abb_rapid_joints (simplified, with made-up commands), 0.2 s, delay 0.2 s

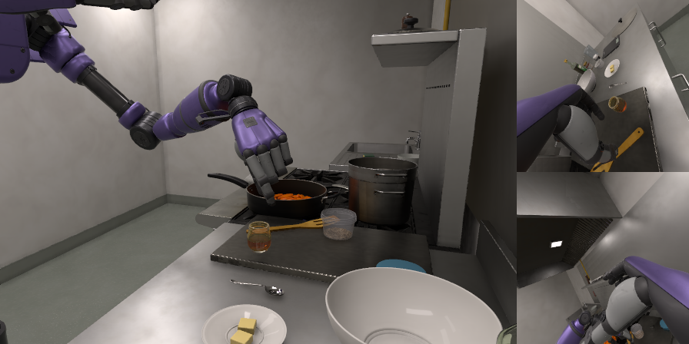R joints 32 23 -15 114 89 -50 30, 682 -42 1520, -19 96 -21, 87 26 42, 168, tips 26 -19 216, 37 182 218, 7 183 219, -22 184 213, -49 181 180. L joints 34 24 -20 88 46 -74 -44, 881 332 1068, 25 15 -96, -53 84 -1, 52, tips 26 -28 218, 26 -135 220, 11 -76 130, -17 -70 116, -37 -68 104. Torso joints 737. Camera 1209 -589 1348, -35 91 -22, 94 35 -1
T_ROB_R: MoveAbsJ [31.9,22.6,-15.4,114.3,88.9,-50.4,29.6], v10, fine, tool0;
T_ROB_R: g_MoveTo 168.0;
T_ROB_R: Set_thumb [26.2,-18.5,216.2];
T_ROB_R: Set_index [36.9,182.3,218.3];
T_ROB_R: Set_middle [7.0,183.1,219.3];
T_ROB_R: Set_ring [-21.9,183.8,212.8];
T_ROB_R: Set_little [-49.1,180.7,180.0];
T_ROB_L: MoveAbsJ [34.4,24.3,-19.5,88.5,45.7,-73.7,-44.1], v10, fine, tool0;
T_ROB_L: g_MoveTo 51.6;
T_ROB_L: Set_thumb [26.5,-27.8,218.0];
T_ROB_L: Set_index [26.3,-134.7,219.6];
T_ROB_L: Set_middle [10.6,-76.4,130.0];
T_ROB_L: Set_ring [-17.4,-70.4,115.8];
T_ROB_L: Set_little [-36.9,-67.9,104.5];
Set_torso [737.5];

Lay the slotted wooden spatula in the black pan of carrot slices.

T_ROB_R: MoveAbsJ [31.9,22.6,-15.4,114.2,89.2,-50.6,29.3], v10, fine, tool0;
T_ROB_R: Set_thumb [26.1,-18.5,216.2];
T_ROB_L: MoveAbsJ [41.0,23.3,-17.7,69.8,52.7,-74.0,-50.0], v400, fine, tool0;
T_ROB_L: g_MoveTo 29.3;
T_ROB_L: Set_thumb [26.6,-40.7,203.0];
T_ROB_L: Set_index [29.0,-113.9,198.2];
T_ROB_L: Set_middle [10.4,-75.8,129.8];
T_ROB_L: Set_ring [-17.5,-70.4,116.0];
T_ROB_L: Set_little [-36.4,-68.0,104.4];
